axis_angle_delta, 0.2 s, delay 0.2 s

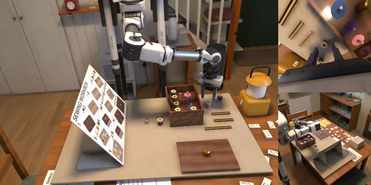R 545 346 90, 0 0 -100, -50 -87 0, 44. Base. Camera 1497 55 789, -83 -5 -56, 1 100 -9

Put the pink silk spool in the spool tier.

position: 0.0 0.1 -0.6; rotation: 0.84 -0.53 0.10 0.1
